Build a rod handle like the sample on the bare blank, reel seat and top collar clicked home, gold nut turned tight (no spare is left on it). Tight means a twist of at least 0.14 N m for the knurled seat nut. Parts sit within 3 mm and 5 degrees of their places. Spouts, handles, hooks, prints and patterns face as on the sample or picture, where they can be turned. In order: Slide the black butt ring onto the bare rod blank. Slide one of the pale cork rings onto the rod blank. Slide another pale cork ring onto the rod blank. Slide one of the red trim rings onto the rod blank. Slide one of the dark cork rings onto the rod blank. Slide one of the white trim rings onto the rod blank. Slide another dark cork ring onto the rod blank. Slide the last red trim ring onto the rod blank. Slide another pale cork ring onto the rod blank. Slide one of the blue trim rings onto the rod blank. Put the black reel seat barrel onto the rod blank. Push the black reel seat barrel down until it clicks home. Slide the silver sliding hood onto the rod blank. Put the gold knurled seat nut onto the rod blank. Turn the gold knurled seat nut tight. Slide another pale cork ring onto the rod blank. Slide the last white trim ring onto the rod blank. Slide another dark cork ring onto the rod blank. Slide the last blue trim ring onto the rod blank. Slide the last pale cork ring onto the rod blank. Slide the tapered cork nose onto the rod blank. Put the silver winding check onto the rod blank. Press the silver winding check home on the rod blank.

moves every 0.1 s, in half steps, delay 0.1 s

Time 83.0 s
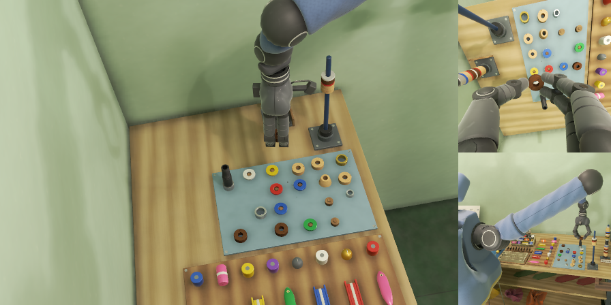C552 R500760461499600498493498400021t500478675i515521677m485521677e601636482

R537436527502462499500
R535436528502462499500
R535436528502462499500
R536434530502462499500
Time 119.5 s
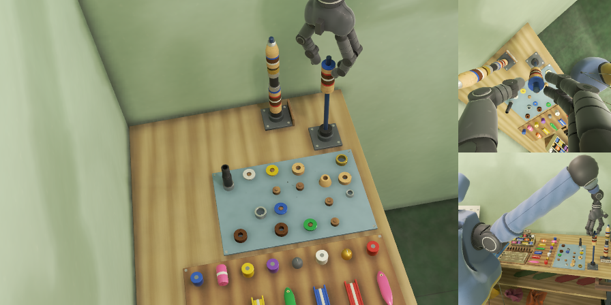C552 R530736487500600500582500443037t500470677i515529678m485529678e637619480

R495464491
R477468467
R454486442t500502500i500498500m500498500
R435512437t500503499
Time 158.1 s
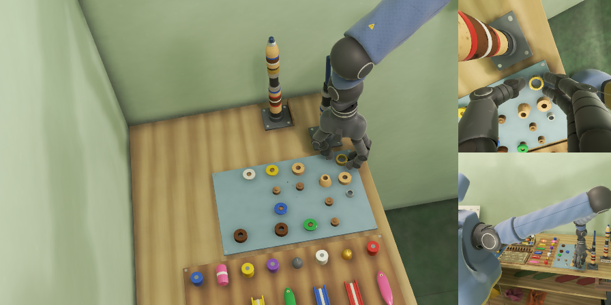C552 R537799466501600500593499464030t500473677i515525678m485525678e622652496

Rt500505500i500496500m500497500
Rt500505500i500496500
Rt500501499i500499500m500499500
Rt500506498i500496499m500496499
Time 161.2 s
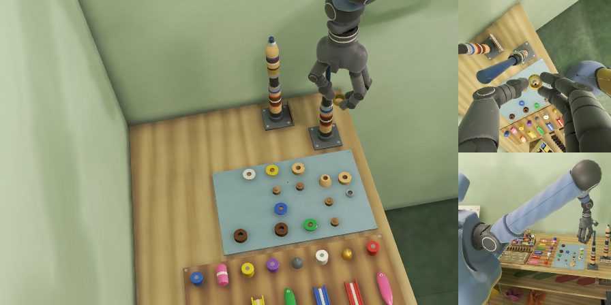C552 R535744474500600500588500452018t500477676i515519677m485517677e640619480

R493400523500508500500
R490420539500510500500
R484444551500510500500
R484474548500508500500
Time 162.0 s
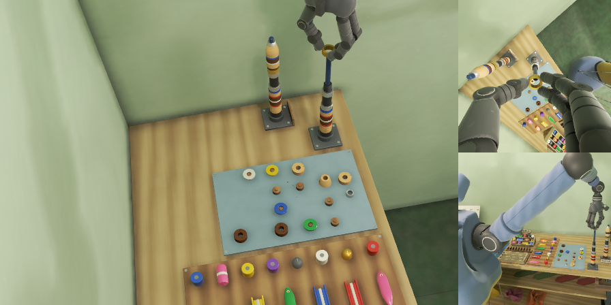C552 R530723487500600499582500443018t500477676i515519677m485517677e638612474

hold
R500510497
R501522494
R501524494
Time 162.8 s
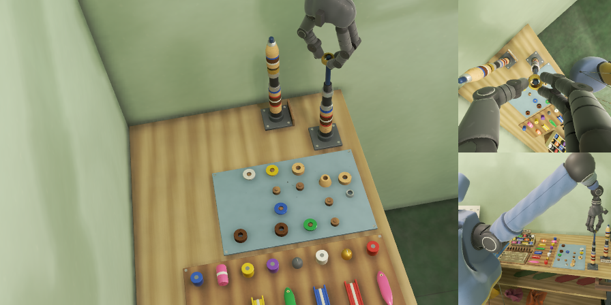C552 R530732487500600500582500443018t500477676i515519677m485517677e637617478

R503570500
R503558498
R503542498
R502528496
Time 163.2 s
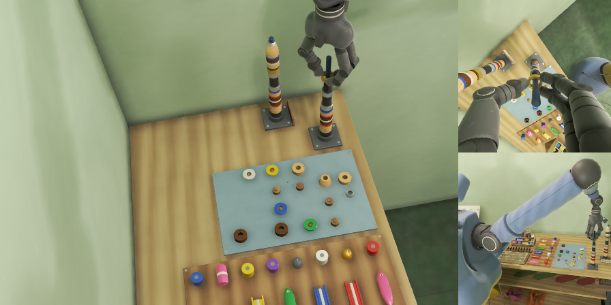C552 R530746487500600500582500443018t500477676i515519677m485517677e635623483

R503522498
R502518499
R502518499e491512507
R503510498
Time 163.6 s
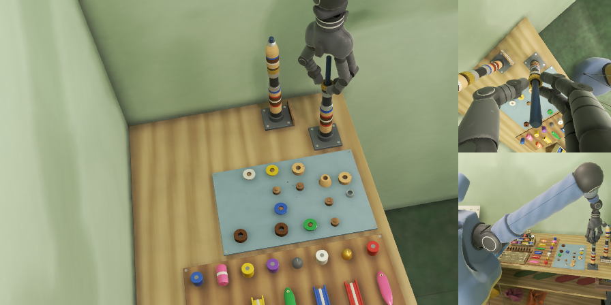C552 R530752487500600500582500443018t500477676i515519677m485517677e634627485

hold
R502504499
hold
hold
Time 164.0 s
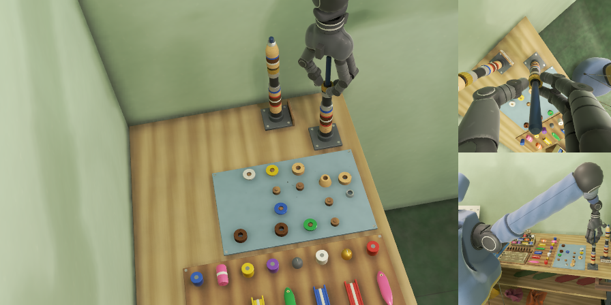C552 R530752487500600500582500443018t500477676i515519677m485517677e634626485

R503504498500542500500t500515495i500488496m500489497
R503504498500584500500i500487495m500489496
R504504499500600500500t500516494
R504502499500602500500
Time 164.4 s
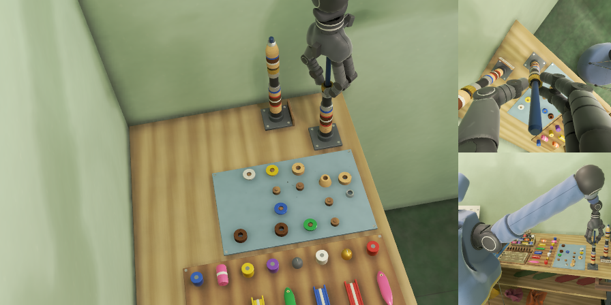C552 R530753487500600500554500416018t500477676i515519677m485516677e635632488

R503502498500600500500
R505502496500598500500
R505502496500598500500e502536519
R505502496500598500500
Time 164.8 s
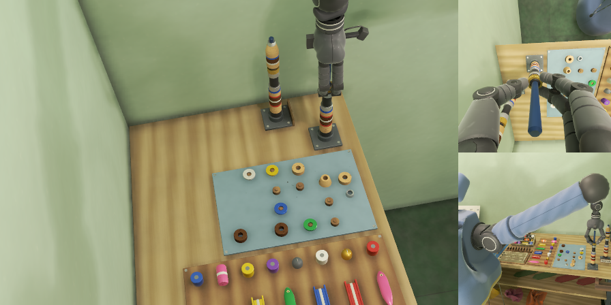C552 R530753487500600500484500401017t500477676i515518677m485516677e637639492

R505502496500598500500
R506502495500598500500
R505502493499594498500
R505502493499592498500e492514506
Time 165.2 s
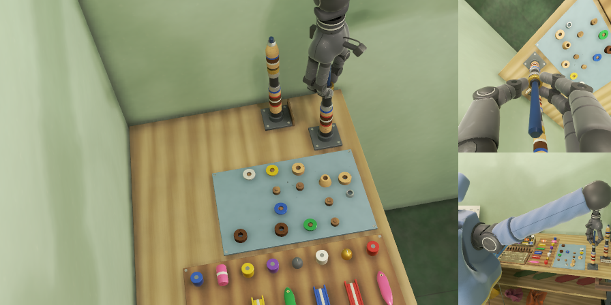C552 R531753487499600500428500430017t500477676i515518677m485516677e638644495

R504502492502592499500e492486493
R504502492502594499500e494498499
R504502492500594500500e499524511
R504502492498592501500e499520508
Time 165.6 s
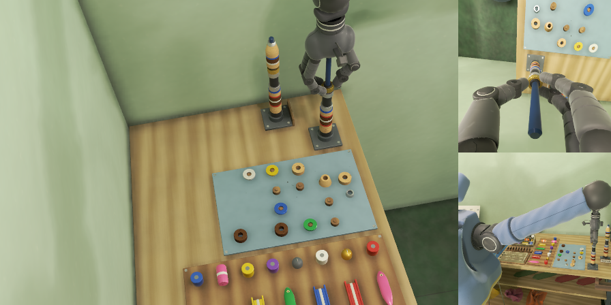C552 R531753487500600501400500492018t500477676i515518677m485517677e637644495

R504502492498590501500e495494497
R501502492500592500500e494500499
R501502492500590500500
R501502492498562501500
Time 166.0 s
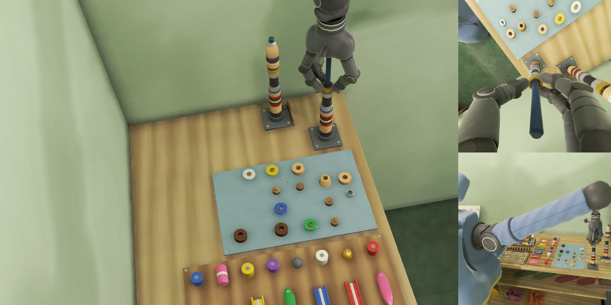C552 R531753487500600501422500563018t500478676i515519677m485517677e637645495

hold
R502502493499504498500
hold
R499502493
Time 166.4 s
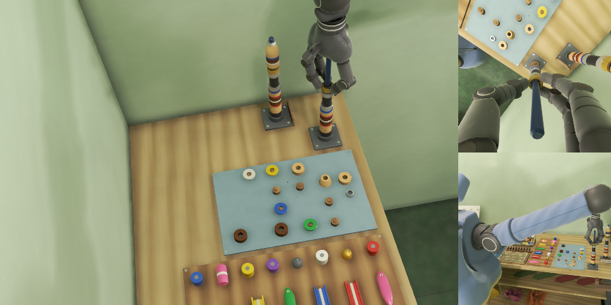C552 R531753487500600500436500577017t500478676i515519677m485517677e637646496

hold
R502496499500500500500
hold
hold
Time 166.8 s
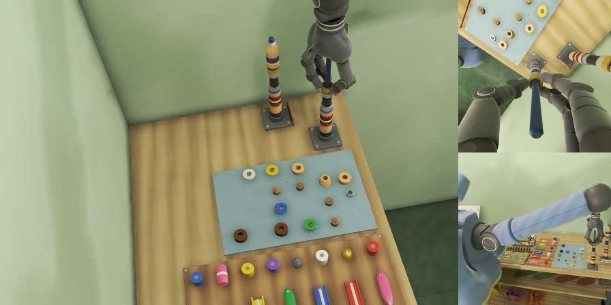C552 R531753487501600500436500577018t500478676i515519677m485517677e637646496

R502498496
R503496498
hold
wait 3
R501500494500498500500t500508497i500493498m500494498e496496498
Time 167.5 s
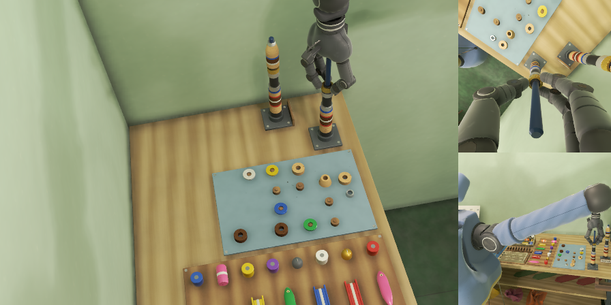C552 R531753487501600500436500577018t500478676i515519677m485517677e637646496

R499502493498494501500t500499500i500499500m500499500e495488494
R502502493498484501500t500498500i500501500m500501500
R503502495500468500500t500497500i500503500m500502500
R502500496500440500500t500496500i500503500m500503500
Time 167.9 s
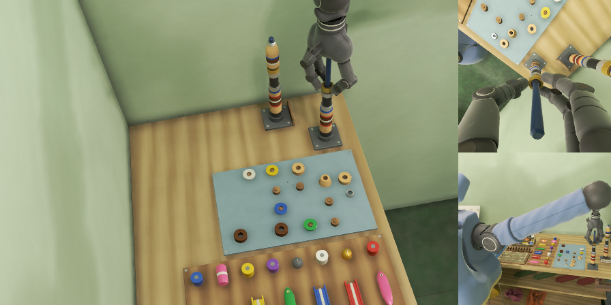C552 R531753487500600500429500571022t500476676i515522678m485519678e637643494

R500498497500416500500t500497500i500503500m500503500
R503496498500404500500t500499500m500502499e493472485
R504496499500402500500
R503496500500402500500
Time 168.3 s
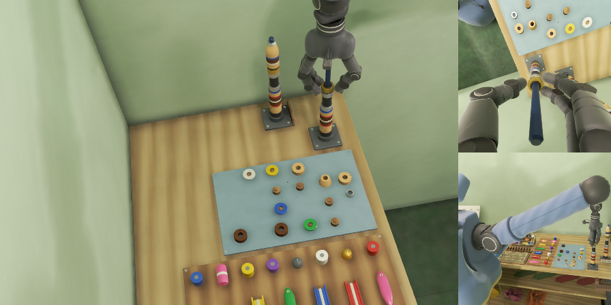C552 R531753486501600500400501507028t500473676i515525678m485523677e636636491

R501496502498402501500
R501496502498402501500e489470483
R503496500500402500500t500499500i500501500m500503501
R502496499500402500500
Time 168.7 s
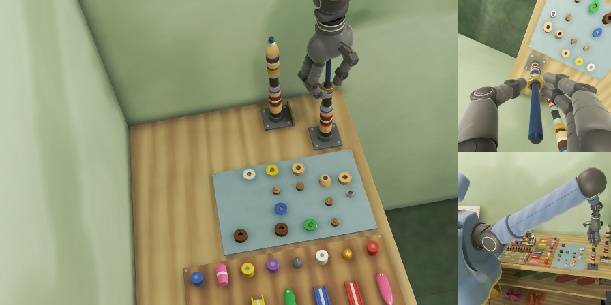C552 R531753487500600500421500438028t500473676i515525678m485523677e635629486

R499498498500402500500t500498500i500502500m500503501
R500496500500402500500t500499501
R502496499500402500500e486470476
R502494499500402503500m500501500
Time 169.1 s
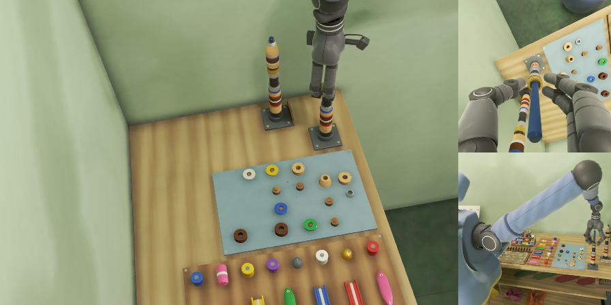C552 R531754487501600500483500401032t500472677i515527678m485526678e632622481

R500496497498400501500
R500496497500398500500e477468475
R500498497500398500500
R500496497500398500500
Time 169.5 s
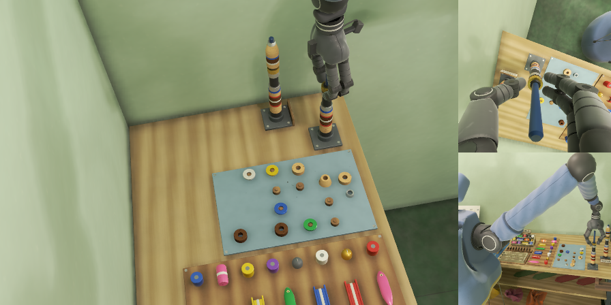C552 R530754487500600500547500412032t500472677i515527678m485527678e629616477

R502496496498398501500
R502494496500398503500e478472469
R500496497500398503500
R503496498500398500500
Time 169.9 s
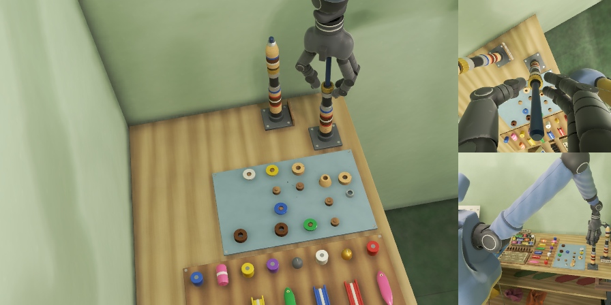C552 R530754487500600500598500479032t500472677i515527678m485527678e624607467

R503496498500398500500
R503496498500398500500
R502496496501398502500e470476465
R503496498498398501500
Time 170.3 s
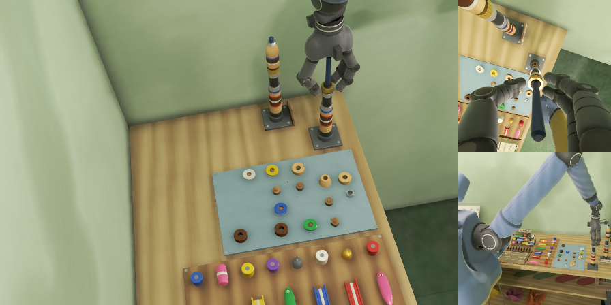C552 R530754486500600500585500553032t500472677i515527678m485527678e619600459

R503494498498398501500
R503496498500398500500
R505496496500398500500
R505496496500402500500
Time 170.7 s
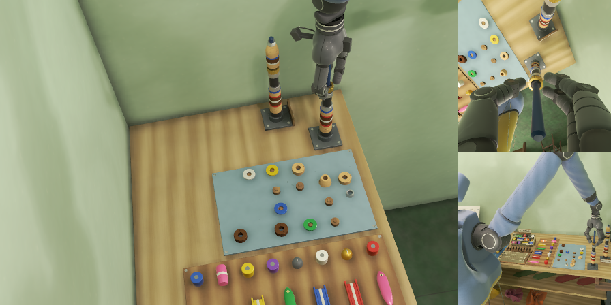C552 R530754486501600500524500597032t500472677i515527678m485527678e612595450

R503496498498408501500e479494483
R504498499500436500500e490504500
hold
R502496499
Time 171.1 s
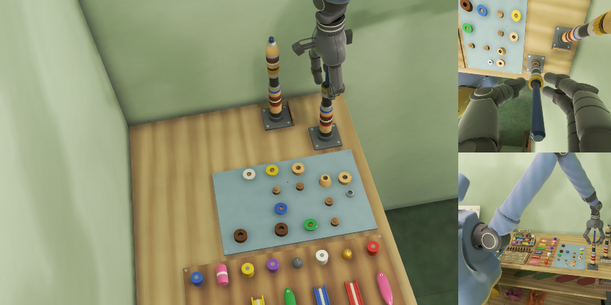C552 R531754486501600500479500598032t500472677i515527678m485527678e610593447

hold
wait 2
Rt500507499i500494500m500494500
Rt500513499i500489500m500489500
Rt500512500i500489500m500489500
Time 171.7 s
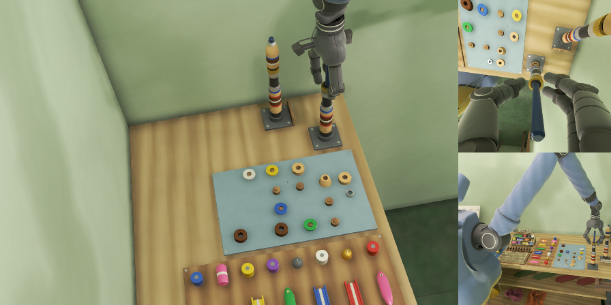C552 R531753486501600500479500598030t500473677i515526678m485526678e610593447

Rt500500499i500501500m500501500
Rt500505497i500498498m500498498
Rt500512494i500493496m500493496
Rt500516493i500489495m500489495
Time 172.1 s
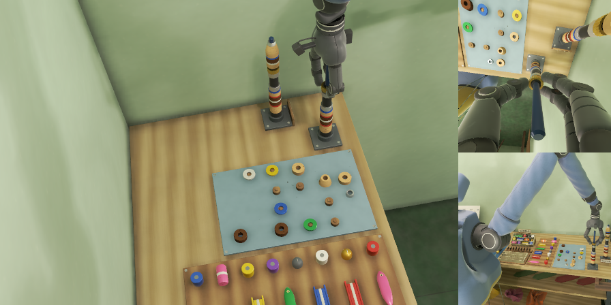C552 R531753486501600500479500598022t500478677i515522678m485522678e611593447

Ri500490496m500490496
R502494499501514502500t500516494i500489497m500489497
R502494499501554502500
R502496499500590500500
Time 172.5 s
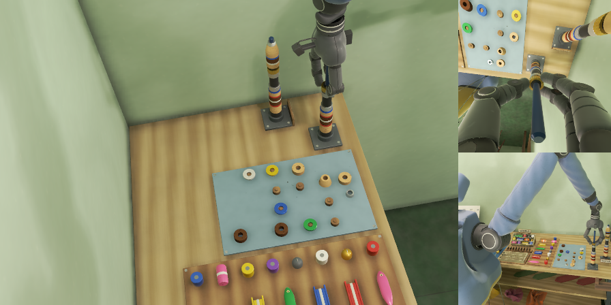C552 R531754486500600500488500599018t500479676i515520677m485520677e613594449

R500496500498602501500i500489496m500488496
R500496500500602500500
R502496499500604500500e518530542
R500496497500604500500
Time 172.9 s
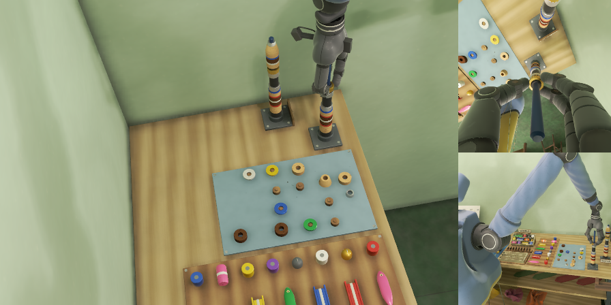C552 R530754486500600500559500580018t500479676i515520677m485520677e619600459

R502496499500602500500
R502496499500602500500
R502498499502604499500
R503496498502602499500
